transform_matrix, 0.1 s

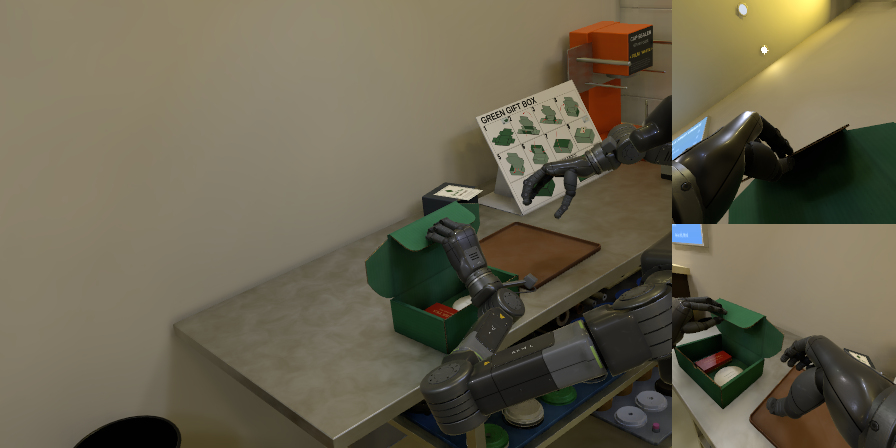R 515 -164 190, 17 56 -81, 91 22 34, 60, tips 15 10 125, 21 84 126, 4 84 125, -13 85 121, -27 87 109. L 593 88 211, 98 -21 1, 1 0 -100, 1, tips 15 -35 125, 20 -51 125, 5 -52 125, -13 -52 122, -27 -52 109. Base. Camera -475 1245 914, 71 -59 -38, -67 -73 -14
right matrix: -0.373 0.913 0.167 0.515 0.800 0.225 0.556 -0.164 0.470 0.341 -0.814 0.190; gripper: 0.060; thumb: 0.015 0.010 0.125; index: 0.021 0.084 0.126; middle: 0.004 0.084 0.125; ring: -0.013 0.085 0.121; little: -0.027 0.087 0.109
left matrix: -0.213 0.014 0.977 0.593 -0.977 0.003 -0.214 0.088 -0.006 -1.000 0.013 0.211; gripper: 0.001; thumb: 0.015 -0.035 0.125; index: 0.020 -0.051 0.125; middle: 0.005 -0.052 0.125; ring: -0.013 -0.052 0.122; little: -0.027 -0.052 0.109
base: 0.000 0.000 0.000

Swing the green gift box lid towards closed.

right matrix: -0.373 0.913 0.167 0.515 0.800 0.225 0.556 -0.164 0.469 0.341 -0.814 0.191; index: 0.021 0.085 0.125; ring: -0.013 0.086 0.121
left matrix: -0.213 -0.062 0.975 0.591 -0.977 0.004 -0.213 0.090 0.009 -0.998 -0.062 0.223; gripper: 0.003; thumb: 0.016 -0.034 0.124; index: 0.020 -0.052 0.125; middle: 0.005 -0.054 0.125; ring: -0.013 -0.054 0.122; little: -0.027 -0.055 0.109
